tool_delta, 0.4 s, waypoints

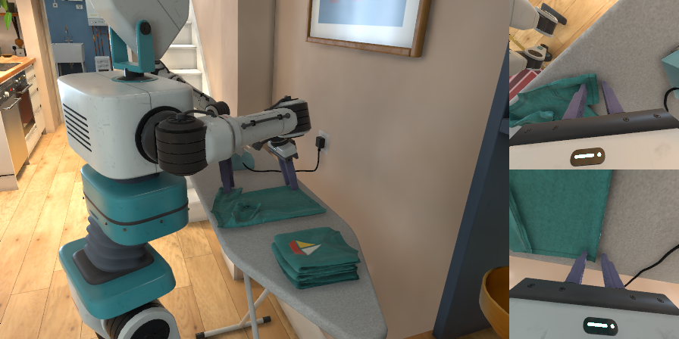R 139 537 1195, 28 95 12, -38 0 93, 35. L -76 539 1166, 13 99 -3, 17 0 99, 37. Base. Camera 1434, 1 38 93, 100 -2 0

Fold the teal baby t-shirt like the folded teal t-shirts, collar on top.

R500500503500500500500 L500500503 B500500500
